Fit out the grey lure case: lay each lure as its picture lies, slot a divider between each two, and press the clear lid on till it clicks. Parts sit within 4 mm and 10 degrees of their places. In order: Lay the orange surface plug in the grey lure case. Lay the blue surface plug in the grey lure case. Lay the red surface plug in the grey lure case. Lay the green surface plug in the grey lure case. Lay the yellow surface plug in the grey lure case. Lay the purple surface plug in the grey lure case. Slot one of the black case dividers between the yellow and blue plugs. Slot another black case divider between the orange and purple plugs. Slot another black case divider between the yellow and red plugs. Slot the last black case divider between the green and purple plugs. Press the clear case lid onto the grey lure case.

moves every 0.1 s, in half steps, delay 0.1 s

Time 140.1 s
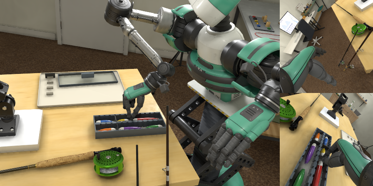C531 R506662477494600496401494492000t515538625i517551626m507544565r490542558l478541552e485582542 L564615382500600500588500548096t515512623i521394624m504394625r487393622l472396602e665590410

R500502500
hold
hold
Rt501505499i501497499
Rt500499500i500501500
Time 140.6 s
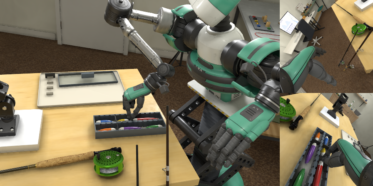C531 R506663477494600496401494492000t515538625i517552626m507544565r490542558l478541552e485582542 L564615382500600500588500548096t515512623i521394624m504394625r487393622l472396602e665590410

hold
Rt500498500i499501500
Rt500498500i499502500
Rt500497500i499503500
Rt500494500i499508500m500499504r500499502l500499502
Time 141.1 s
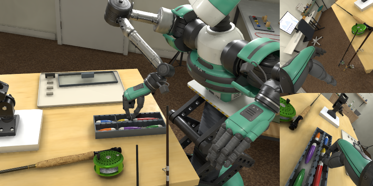C531 R506663477494600496401494492000t515535625i516554626m507544565r490542558l478541552e485582542 L564615382500600500588500548096t515512623i521394624m504394625r487393622l472396602e665590410

Rt500496500m500499505r500498504l500499504
Rt500498500m500500504r501497504l500499503
Rm500500502r501498504
Rm499500502l501500502
Rr500500502
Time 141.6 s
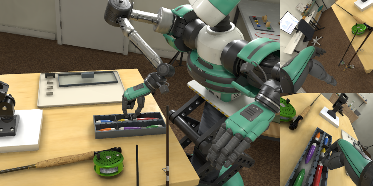C531 R506663477494600496401494492006t515532625i515561626m506543571r491539563l478540556e485582542 L564615382500600500588500548096t515512623i521394624m504394625r487393622l472396602e665590410

Rm500500502r499501503l501499504
Rm500500502r500500502l500500502
R502492500m500500502r500501501
R502478500m500500502r500501501l500500501
R500466500
R500464502
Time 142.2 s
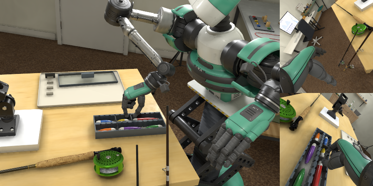C531 R506660477494600496401494492006t515532625i515562626m506543573r490540566l479540559e485580543 L564615382500600500588500548096t515512623i521394624m504394625r487393622l472396602e665590410

R500470500
hold
R500496500
hold
hold
R492496508500504500500t500498499i499503499
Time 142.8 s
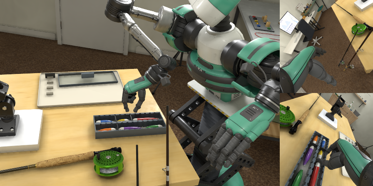C531 R506655477494600496401494492006t515532625i515562626m506543574r490540566l479539560e485578544 L564615382500600500588500548096t515512623i521394624m504394625r487393622l472396602e665590410

R479492519500510500500
R457486535500520500500t500498500i500502500e501488542
R440482548502528500500
R426480560502534500500
R422484566500536500500
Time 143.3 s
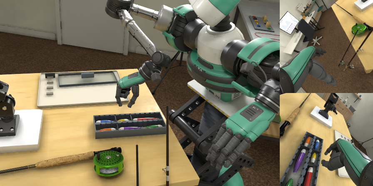C531 R498653483494600497400494504009t515529624i515564626m506543574r490540566l479539560e485576552 L564615382500600500588500548096t515512623i521394624m504394625r487393622l472396602e665590410

R418488567500538502500
R418494565502538502500
R420498565502538502500
R420498565502538502500
R418498567502538500500
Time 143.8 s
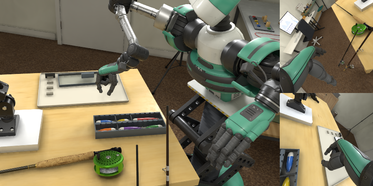C531 R475650501493600500409493540009t515529625i515564626m506543574r490540566l479539560e487579572 L564615382500600500588500548096t515512623i521394624m504394625r487393622l472396602e665590410

R418498565500538500500e511504536
R420498565500538502500
R420500565502538502500
R420500565502538500500
R420500565502538500500
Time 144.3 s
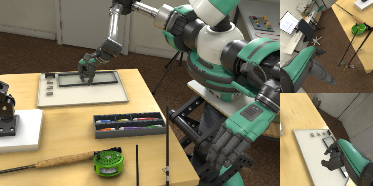C531 R453650518494600504427493568009t515529625i515564626m506543574r490540566l479539560e489581580 L564615382500600500588500548096t515512623i521394624m504394625r487393622l472396602e665590410

R420498567502538502500
R420500567502538502500
R418500565500538502500
R418504563500538500500
R420508565500538500500e487508472
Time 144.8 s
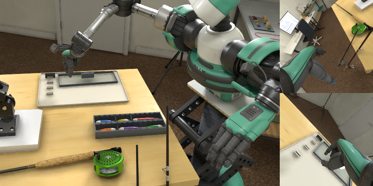C531 R431650535495600506455492589009t515529625i515564626m506543574r490540566l479539560e488583579 L564615382500600500588500548096t515512623i521394624m504394625r487393622l472396602e665590410

R422514566502536500500e485510464
R424516562502534502500
R430520554502532502500
R449518538500524502500
R467512523500514502500
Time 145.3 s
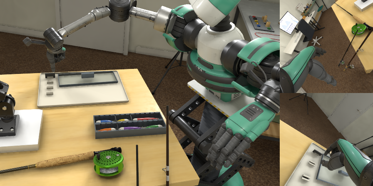C531 R412655550498600508484492598009t515529625i515564626m506543574r490540566l479539560e484588568 L564615382500600500588500548096t515512623i521394624m504394625r487393622l472396602e665590410

R486506512
hold
R500500500
hold
R500500500
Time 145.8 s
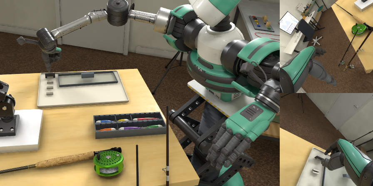C531 R409656552498600508488492599009t515529625i515564626m506543574r490540566l479539560e484589566 L564615382500600500588500548096t515512623i521394624m504394625r487393622l472396602e665590410

R502506504
R502514508500502500500
R502528508
R500536506
R500532504
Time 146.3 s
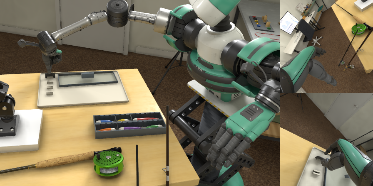C531 R409661553498600508489492599009t515529625i515564626m506543574r490540566l479539560e484592566 L564615382500600500588500548096t515512623i521394624m504394625r487393622l472396602e665590410

R500522502
R500510500
hold
hold
Rt500504500i500496500
Rt500506500i500494500
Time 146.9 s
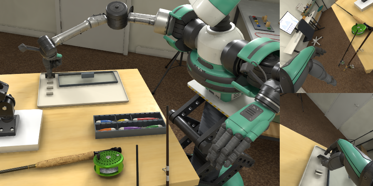C531 R409664554498600508489492599009t515529625i515564626m506543574r490540566l479539560e483593566 L564615382500600500588500548096t515512623i521394624m504394625r487393622l472396602e665590410

Rt500506500i500494500
Rt500506500i501493500
Rt500505500i501494500
Rt500505500i501493500
Rt500506499
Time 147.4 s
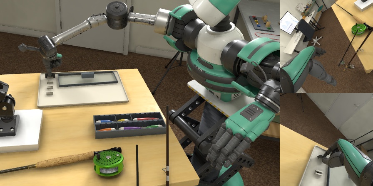C531 R409664554498600508489492599000t515538625i516554626m506543574r490540566l479539560e483593566 L564615382500600500588500548096t515512623i521394624m504394625r487393622l472396602e665590410

Rt501503498i501495498
Rt501508497i501492497m500500498r500500497l500500498
Rm500500497
Ri501495498m500500497r500500497l501500497
Ri501496498m500500497r500500497
